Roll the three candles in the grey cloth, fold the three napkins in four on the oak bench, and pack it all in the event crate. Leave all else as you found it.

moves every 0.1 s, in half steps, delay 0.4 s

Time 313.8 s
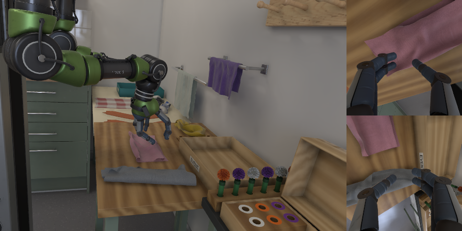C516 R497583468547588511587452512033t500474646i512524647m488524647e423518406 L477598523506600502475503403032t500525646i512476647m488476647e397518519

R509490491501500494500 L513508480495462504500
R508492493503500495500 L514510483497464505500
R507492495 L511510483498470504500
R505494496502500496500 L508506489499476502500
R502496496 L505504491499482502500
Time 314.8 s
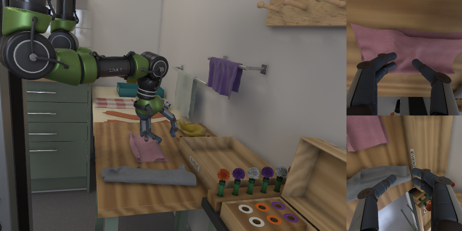C516 R502580464553584513583446510033t500474646i512524647m488524647e420518405 L482602517500600499523499403032t500525646i512476647m488476647e398518520

L498502499t500501500i500499500m500499500
L496504498t500502500i500498500m500498500
L496510495498498499500
L496514495
L494516494
L496516495501498498500
L496516495
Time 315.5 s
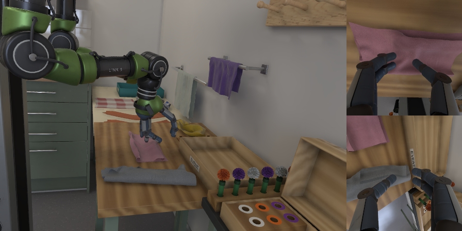C516 R502580464553584513583446510033t500474646i512524647m488524647e420518405 L482602516500600499524499403035t500527646i512475647m488475647e398518520

L496518495
L497516496
L498512499
L498508499
L498506499
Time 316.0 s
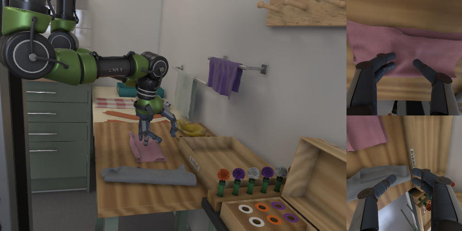C516 R502580464553584513583446510033t500474646i512524647m488524647e420518405 L482606515501600499525499403036t500527646i512474647m488474647e398518520

hold
hold
hold
hold
L498502499
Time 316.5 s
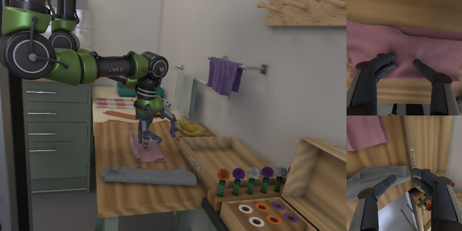C516 R502580464553584513583446510033t500474646i512524647m488524647e420518405 L482609515501600499525499403036t500527646i512474647m488474647e399518520

L498504499
L498506499
L498506499
L497508501
Li500499500
L498506499
L498504499
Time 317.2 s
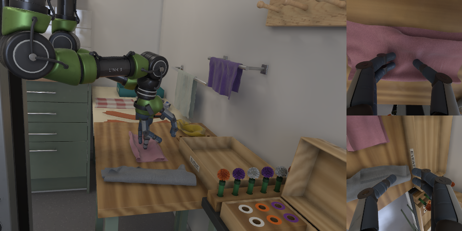C516 R502580464553584513583446510033t500474646i512524647m488524647e420518405 L482609515501600499525499403036t500527646i512474647m488474647e399518520

Lm500499501
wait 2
Lt500499500i500500501m500500501
hold
Lt500497499i500501500m500502500
Lt500492498i500505499m500506499
Lt500488497i500509498m500509498
Lt500491498
L498504499
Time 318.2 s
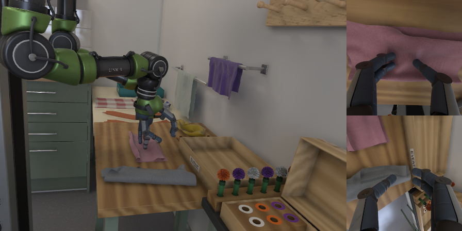C516 R502580464553584513583446510033t500474646i512524647m488524647e420518405 L482609515501600499525499403036t500527646i512474647m488474646e399519520

Lt500499500i500502500m500502500
Lt500501501i500500501m500500501
L498504499t500502501i500499501
Lt500503501i500498501m500498501
Lt500502501
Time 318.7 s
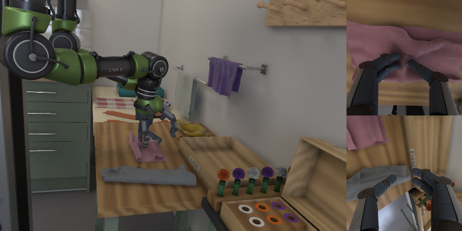C516 R502580464553584513583446510033t500474646i512524647m488524647e420518405 L482610515501600499525499403016t500516643i512482645m488482645e399519520

Lt500502501i500498501m500498501
Lt500503501i500497501m500497501
Lt500504502i500496502m500496502
L497504501t500505501
Lt500504501i500497502m500497502
L497504501i500497502m500497502
Lt500499500i500499501m500498501
Lt500495499i500501500m500501500
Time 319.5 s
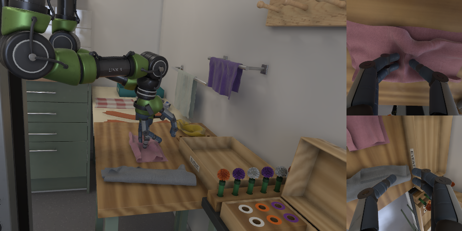C516 R502580464553584513583446510033t500474646i512524647m488524647e420518405 L482610515501600499525499403020t500519644i512482645m488482645e399519520

Lt500492498i500504499m500503499
Li500503499
Lt500495499i500503500m500503500
L498504499
Li500502500m500502500
hold
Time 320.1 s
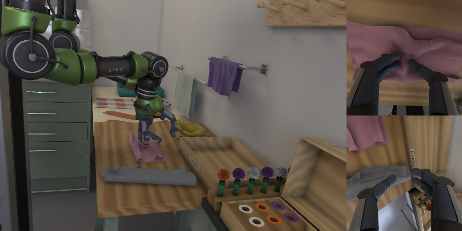C516 R502580464553584513583446510033t500474646i512524647m488524647e420518405 L482610515501600499525499403016t500516644i512483645m488483645e399519520

Lm500501501
L498504499i500500501m500500501
Lt500497499i500502500m500502500
L498506499t500496499i500503500m500502500
Lt500493498i500506499m500505499
L498504499t500494498m500505499
Lt500493498i500506499m500506499
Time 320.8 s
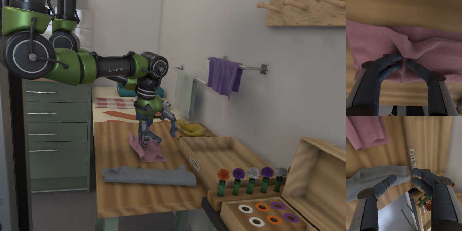C516 R502580464553584513583446510033t500474646i512524647m488524647e420518405 L482610515501600499525499403009t500513643i512486645m488487645e399519520

Lt500496499i500503500m500504500
Lt500495498i500504499m500504499
Lt500496498i500504499m500504499
Lt500494498i500505499m500505499
hold
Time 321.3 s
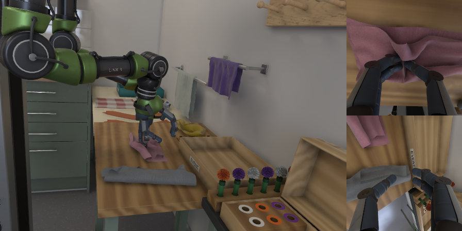C516 R502580464553584513583446510033t500474646i512524647m488524647e420518405 L482610515501600499525499403000t500507642i512491644m488491644e400519520

L496506498t500491496i500507498m500507498
L496506498t500490495i500508497m500508497
L496504498i500509497m500509497
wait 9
L498502499
L498498499
L498494499
L498488499t500489495
L498484499
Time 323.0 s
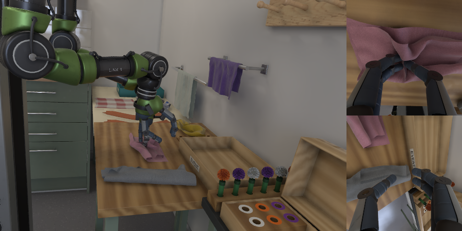C516 R502580464553584513583446510033t500474646i512524647m488524647e420518405 L482610515501600499525499403000t500507643i512491645m488492644e399519520

L498480499
L498478499
L498474499i500509496
L496470498
L498464499501500498500
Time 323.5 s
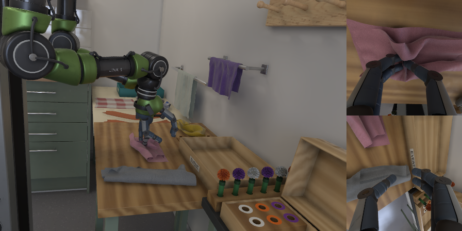C516 R502580464553584513583446510033t500474646i512524647m488524647e420518405 L482608515501600499525499403000t500507643i512492645m488492645e399519520

L498460499
L498458499502500496500
L498456499
L497456501502498496500
L497456501
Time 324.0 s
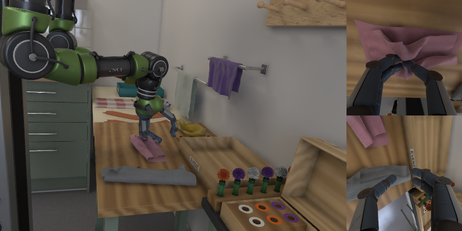C516 R502580464553584513583446510033t500474646i512524647m488524647e420518405 L482602515501600499525499403000t500507643i512492645m488492645e396518519

L496456500504500497500
L495454502505502498500
L494454503505502498500
L495452504506500497500
L493452505506500497500
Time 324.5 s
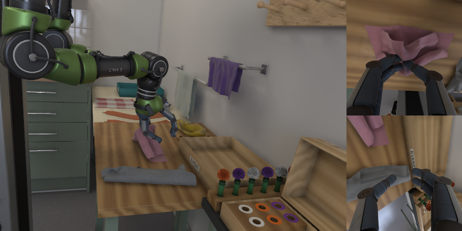C516 R502580464553584513583446510033t500474646i512524647m488524647e420518405 L482592515503600500526499403000t500507643i512492645m488492645e392518519

L493454505508502498500
L493460505
L494468503505502498500
L495476504
L496484503503500499500
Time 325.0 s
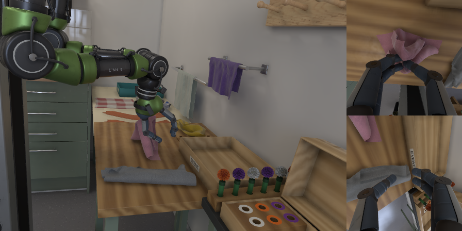C516 R502580464553584513583446510033t500474646i512524647m488524647e420518405 L481582516506600505525503403000t500507643i512492645m488492645e388517519

hold
hold
hold
L498500499
hold
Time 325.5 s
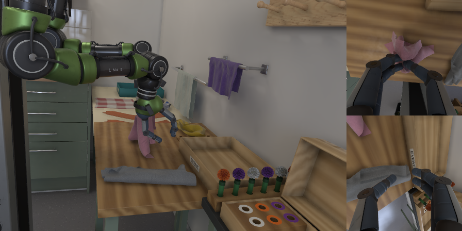C516 R502580464553584513583446510033t500474646i512524647m488524647e420518405 L480576517507599508524506403000t500507643i512492645m488492645e387517518

L498498499501500498500
L498490499500500496500
L499480502502502492500
L501468503503502486500
L502458505503502481500
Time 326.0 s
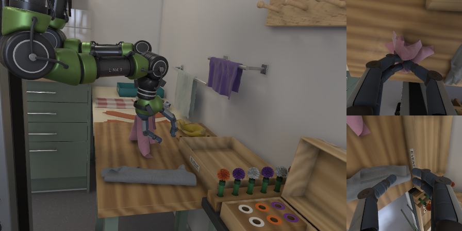C516 R502580464553584513583446510033t500474646i512524647m488524647e420518405 L480576517506599508524506403000t500507643i512492645m488492645e386517519

L503448506504502475500
L505442507505502473500
L507438508506502472500
L509436509503502472500
L509436509503502472500
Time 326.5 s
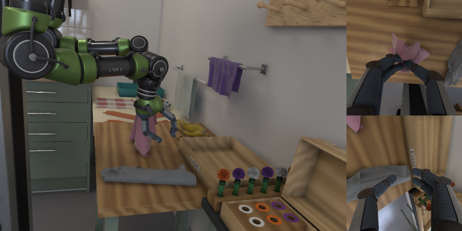C516 R502580464553584513583446510033t500474646i512524647m488524647e420518405 L481570518515598510524506403000t500507643i512492645m488492645e383516518

L510436510503502472500
L512438511505502473500
L514438512505502473500
L513438514505502473500
L515436515503502472500
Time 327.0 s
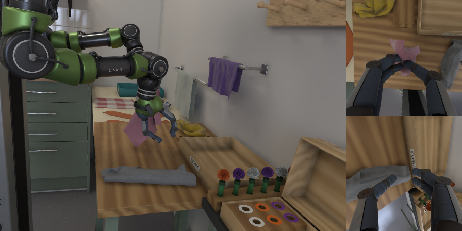C516 R502580464553584513583446510033t500474646i512524647m488524647e420518405 L483557520536593512523504403000t500507643i512492645m488492645e375513516

L517436516503502472500
L519436515504500475500
L519438515504500475500
L521438516504500475500
L518444517503500477500
